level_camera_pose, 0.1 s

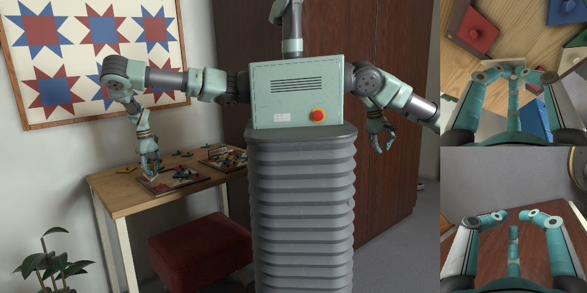R 658 390 1224, 26 96 10, -93 23 30, 22, tips 0 -19 146, 16 9 146, -16 9 146. L -329 397 1187, 4 100 1, 97 -4 23, 8, tips 0 11 146, 10 -6 146, -11 -6 146. Base. Camera 462, -2 26 97, 100 9 0
R665598556526596510407523530022t500500500i500500500m500500500 L418599547504600501597496523008t500500500i500500500m500500500 B500500500

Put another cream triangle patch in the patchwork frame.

R664598556526596510407522530022 L418600547504600501597496524000t500493497i490505495m510505495
